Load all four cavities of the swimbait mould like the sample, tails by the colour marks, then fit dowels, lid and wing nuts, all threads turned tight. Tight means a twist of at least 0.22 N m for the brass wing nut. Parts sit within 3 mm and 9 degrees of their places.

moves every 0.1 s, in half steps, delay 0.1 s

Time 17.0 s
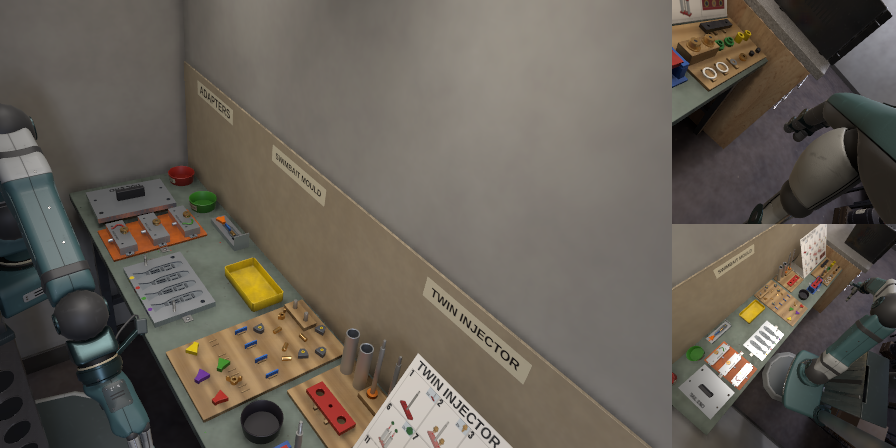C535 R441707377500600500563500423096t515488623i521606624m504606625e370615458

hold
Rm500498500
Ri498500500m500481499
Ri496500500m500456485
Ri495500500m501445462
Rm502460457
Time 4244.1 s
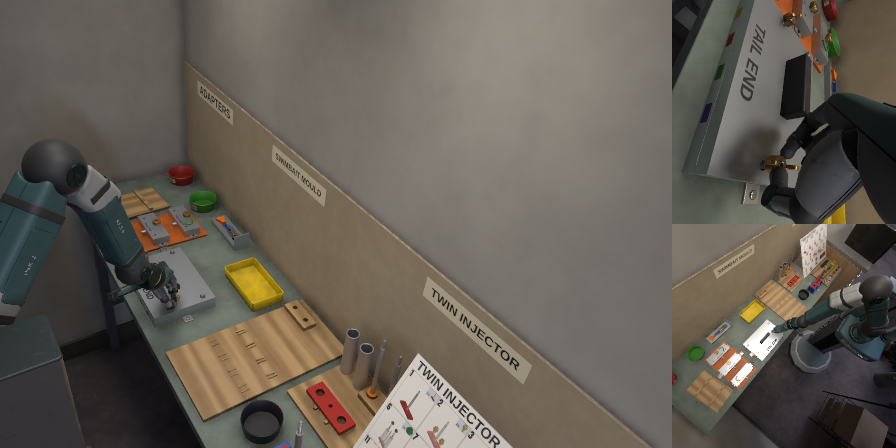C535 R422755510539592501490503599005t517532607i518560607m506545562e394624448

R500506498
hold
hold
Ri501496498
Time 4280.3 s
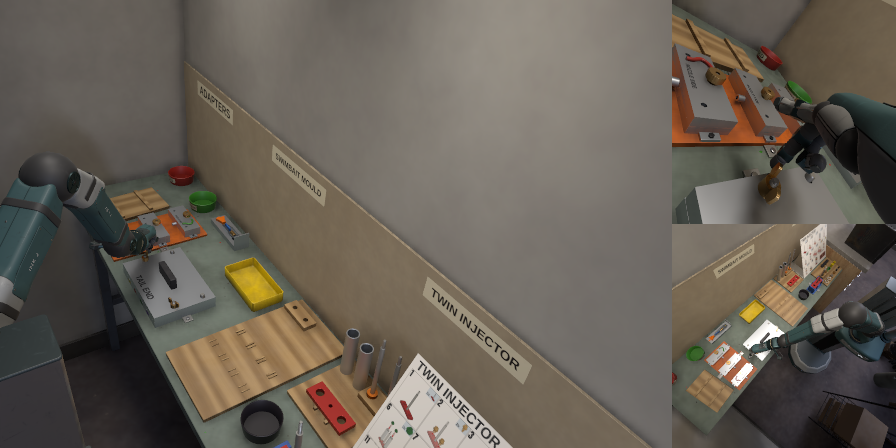C535 R392754557499595530521471593000t552587590i516555626m506544575e382640465

R517500482502504500500t479459490i496497498
R508502488t478457489i495498499
R503500495t479459490i495498499
Rt480458489
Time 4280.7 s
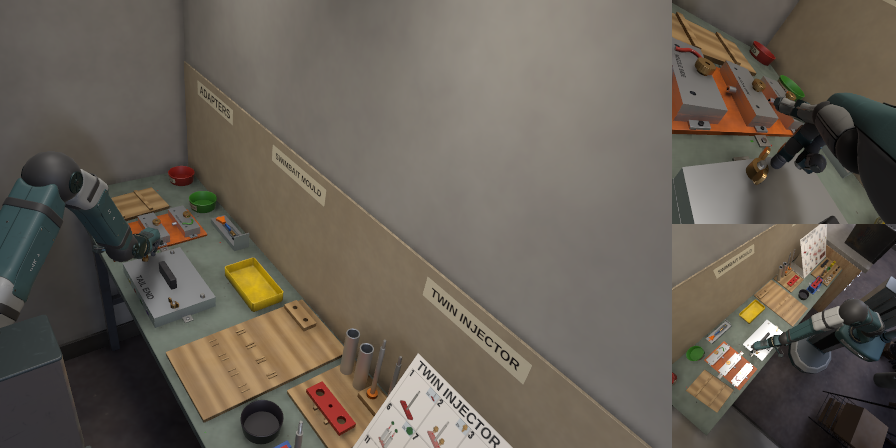C535 R394754555500595531523470593000t552587590i515557627m506544575e383639465

Rt478457489i496495498
Rt478457489i496495498
R499500494t479458489
R497500486t479459490
R496498482t479458489
R497498484t479458490
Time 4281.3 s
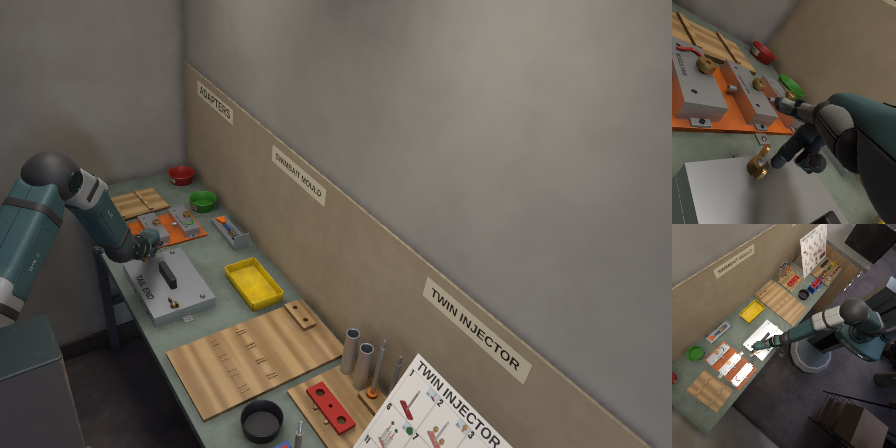C535 R394755553500595531523470593000t552587590i516556627m506544575e383638464

R497500484t479458489
R497500484t478457489
R496500482t479458490
R497500484t479458490
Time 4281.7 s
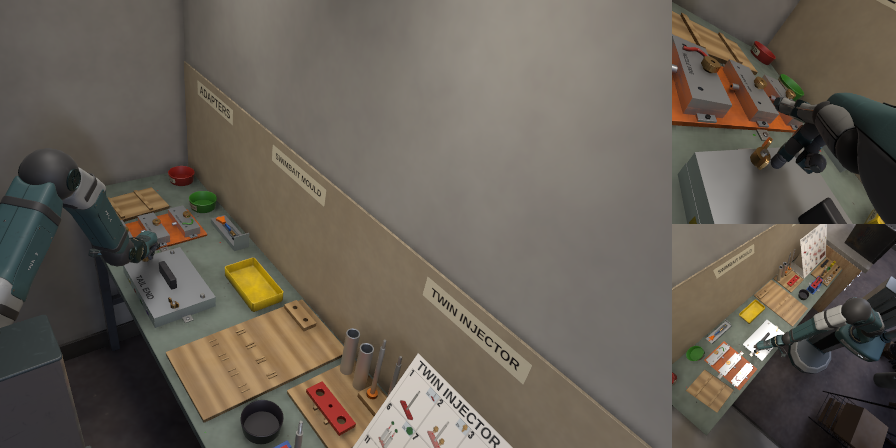C535 R393754550500595531522470593000t552587590i516556627m506544575e383637463

R498500490t480459490
Rt478457489
Rt478457489
Rt479458490
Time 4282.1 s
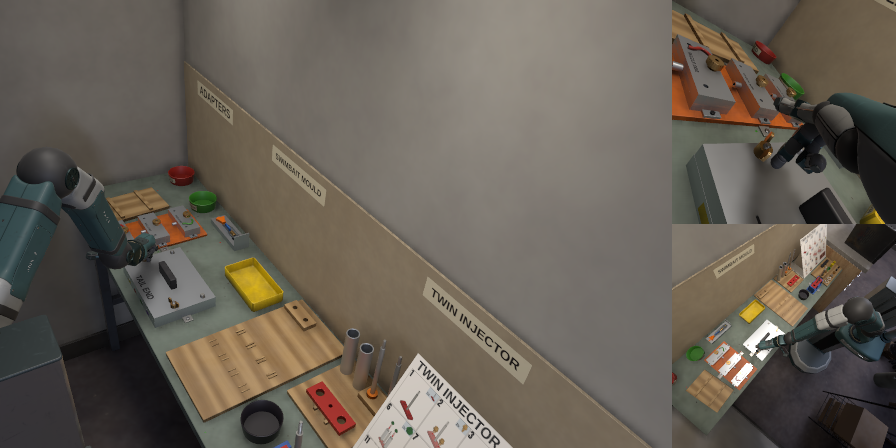C535 R393754548500595531522470593000t552587590i516556626m506544575e383636463

Rt479458489
R497500503t478457489
R491500504500498500500t479458490
R486500503t479458490
R484500499500498500500t478457489
R484500499500498500500t479458490
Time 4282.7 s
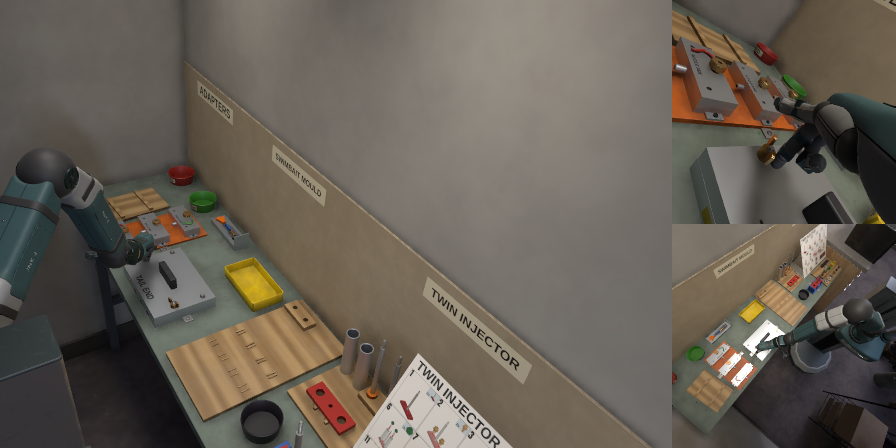C535 R392754548500595531522470593000t552587590i516556626m506544575e382636463

Rt480458490i496495498
Rt478456489i496494498
R491500504t478456489i496494498
R493500504t479458489i496494497
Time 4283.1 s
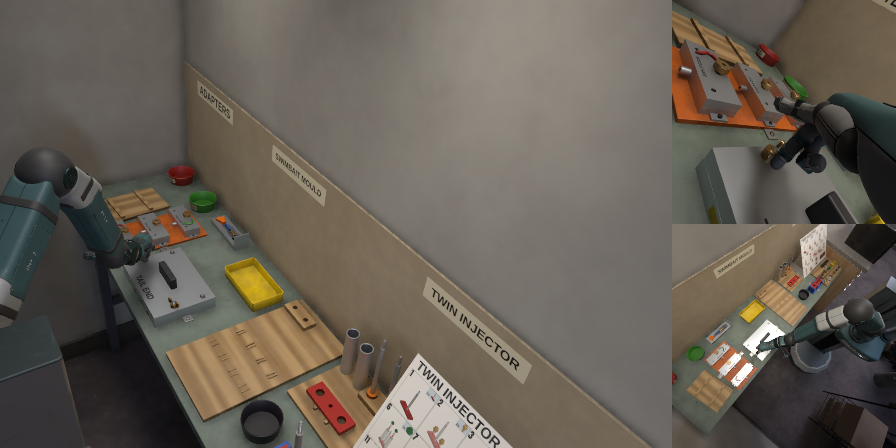C535 R390754548499595531521470593000t552587590i516554626m506544575e382636463

R499494504t479458490i496494497
R511484504500502500500t478456488i496493497
R516474509t479458490
R500474520500500500500t479458489i496496498
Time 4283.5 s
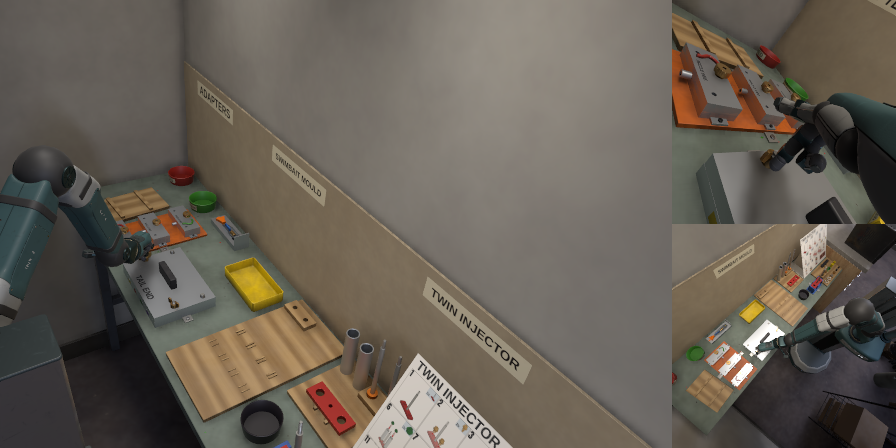C535 R390753549499595531521470593000t552587590i516552625m506544575e382635462

R482484532500496500500t478457489i495498499
R475504536500494500500t479458490i495499500
R482518532t480458489
R499526523t478457489i496497499
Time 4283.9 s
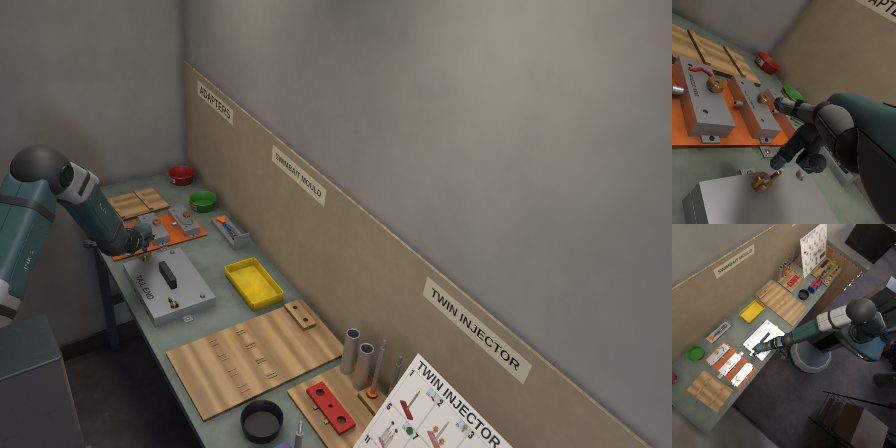C535 R388751555499595531519470593000t552587590i515557627m506544575e380637464

R512524510500502500500t478457489i496496498
R518514496t478457489
R514504489500502500500t479458490
R514500487500502500500t479458489i495496498
